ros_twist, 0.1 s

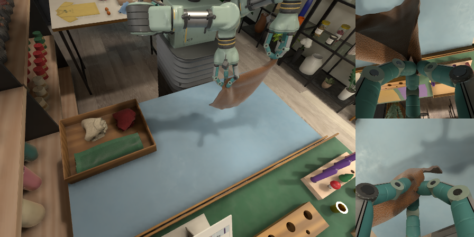R 519 -92 264, 33 6 -94, -87 -37 -33, 7, tips 0 -14 145, 7 6 143, -11 3 143. L 535 105 361, 28 0 -96, -30 95 -9, 1, tips 0 11 145, 7 -2 143, -3 -6 142. Base. Camera 914 -519 742, -52 29 -81, 41 91 6

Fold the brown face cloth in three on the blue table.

right_twist: {linear: {x: 0.073, y: -0.012, z: 0.125}, angular: {x: -0.09, y: -0.02, z: 0.35}}
right_gripper: {position: 0.000}
right_thumb: {thumb_x: 0.000, thumb_y: 0.000, thumb_z: 0.000}
right_index: {index_x: 0.000, index_y: 0.000, index_z: 0.000}
right_middle: {middle_x: 0.000, middle_y: 0.000, middle_z: 0.000}
left_twist: {linear: {x: 0.032, y: 0.050, z: 0.039}, angular: {x: -0.05, y: -0.23, z: 0.00}}
left_gripper: {position: 0.000}
left_thumb: {thumb_x: 0.000, thumb_y: 0.000, thumb_z: 0.000}
left_index: {index_x: 0.000, index_y: 0.000, index_z: 0.000}
left_middle: {middle_x: 0.000, middle_y: 0.000, middle_z: 0.000}
cmd_vel: {linear: {x: 0.000, y: 0.000}, angular: {z: 0.00}}
